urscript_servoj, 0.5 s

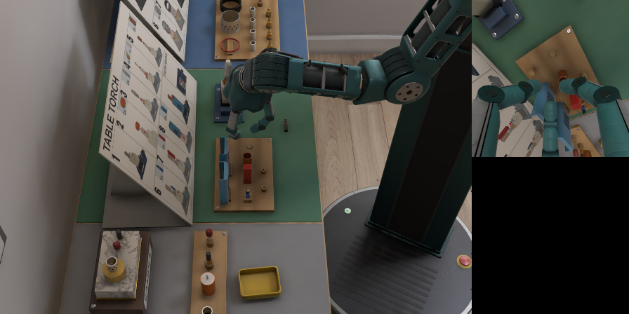R joints 52 15 95 -38 -90 -113, 284 -373 112, 4 -7 -100, 56 83 -4, 27, tips 0 -22 152, 19 11 152, -19 11 153. Torso joints 822. Base. Camera 1082 65 1209, -52 -30 -80, -48 88 -1
servoj([0.9025, 0.2589, 1.6514, -0.6702, -1.5757, -1.9794])
rq_move(208)
set_thumb([0.000, -0.022, 0.152])
set_index([0.019, 0.011, 0.152])
set_middle([-0.019, 0.011, 0.153])
set_torso([0.822])
set_base([0.000, 0.000, 0.0000])

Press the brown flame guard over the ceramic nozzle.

servoj([0.8500, 0.2844, 1.4525, -0.6588, -1.5098, -1.9031])
set_middle([-0.019, 0.011, 0.152])
set_base([0.000, 0.000, 0.0005])
